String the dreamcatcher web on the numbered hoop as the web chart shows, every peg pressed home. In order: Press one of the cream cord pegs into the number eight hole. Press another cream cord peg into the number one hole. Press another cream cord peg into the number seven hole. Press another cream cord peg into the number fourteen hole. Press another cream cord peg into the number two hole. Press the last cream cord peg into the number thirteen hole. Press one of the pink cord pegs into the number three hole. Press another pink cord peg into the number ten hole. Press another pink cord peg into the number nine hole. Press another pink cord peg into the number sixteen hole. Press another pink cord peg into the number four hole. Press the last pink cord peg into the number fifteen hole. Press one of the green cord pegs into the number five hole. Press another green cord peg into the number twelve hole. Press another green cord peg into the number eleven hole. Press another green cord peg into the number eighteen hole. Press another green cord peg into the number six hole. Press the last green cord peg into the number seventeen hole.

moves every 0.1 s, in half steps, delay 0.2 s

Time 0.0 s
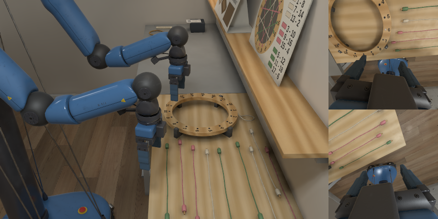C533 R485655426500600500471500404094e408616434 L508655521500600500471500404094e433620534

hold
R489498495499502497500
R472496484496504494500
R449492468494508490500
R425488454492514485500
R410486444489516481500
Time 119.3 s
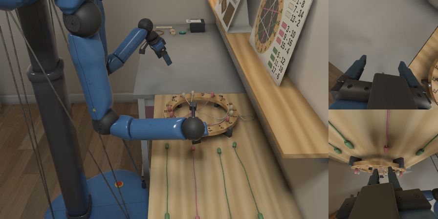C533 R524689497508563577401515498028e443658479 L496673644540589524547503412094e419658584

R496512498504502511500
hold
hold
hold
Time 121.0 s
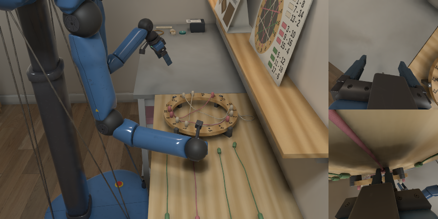C533 R523703496503560580400500504013e447658477 L496673644540589524547503412094e419658584

R497478496495496497500
R499458493488492492500
R499442497476480481500
R501430507462468470500
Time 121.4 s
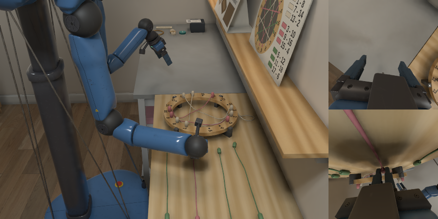C533 R522700495502563578400502501013e446658477 L496673644540589524547503412094e419658584

R504430522454464466500
R507438535454464466500
R512450548454464466500
R516462562454464466500
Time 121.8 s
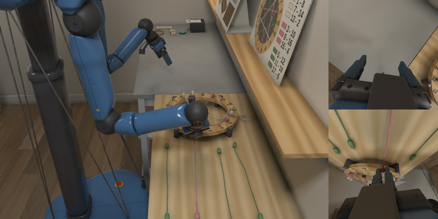C533 R523687497502580560404518479013e446658479 L496673644540588525547503412094e419658584

R519476570457464465500
R520488572457466465500
R527496572455466464500
R537500565455464464500
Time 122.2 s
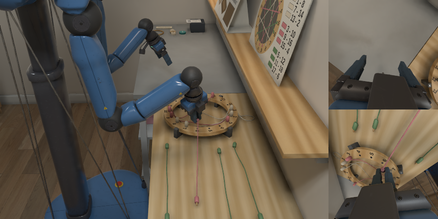C533 R526679510512595530420527446013e448658482 L496673644540589525548503412094e419658584

R556504544454464466500
R576510518454464466500
R585520495453464463500
R578528478457466465500
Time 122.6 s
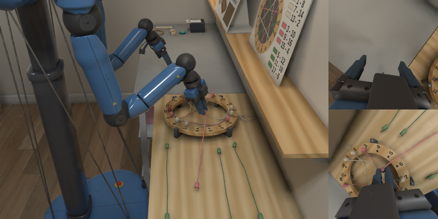C533 R537679524535593499449519416013e452657489 L496673644540589524547503412094e419658584

R550528480469476473500
R521526488481486484500
R505520494
R502512496498498499500
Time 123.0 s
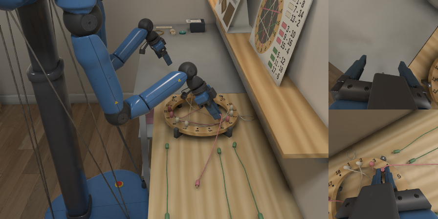C533 R551684521556581484471501404013e452656490 L496673644540589524547503412094e419658584

R501504498500500500500
hold
hold
hold
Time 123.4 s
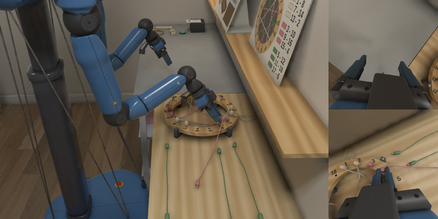C533 R551687520558580483472500404013e451657490 L496673644540589524547503412094e419658584

hold
R500504500
R498510499
R499512497
R500512500
R498512499
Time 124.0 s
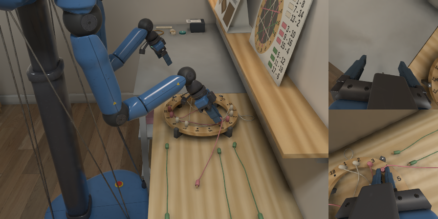C533 R551688520558580483472500404013e451657489 L496673644540589524547503412094e419658584

R498514499
R498516499
R498518499
R496520498
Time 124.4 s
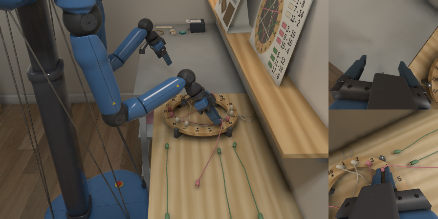C533 R551690520558579483472500404013e450657489 L496673644540588524547503412094e419658584

R496522498
R498518499
hold
R498510499
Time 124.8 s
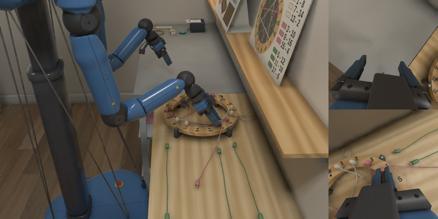C533 R551691520559579483472500404013e449657489 L496673644540588524547503412094e419658584

R499506497
R499504497
hold
hold
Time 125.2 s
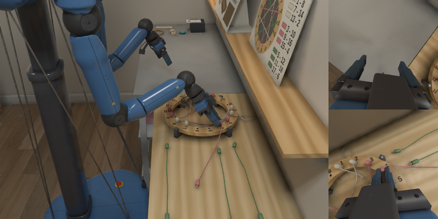C533 R551692520559579483472500404013e450657489 L496673644540589524547503412094e419658584

hold
hold
R500504500499500502510
hold
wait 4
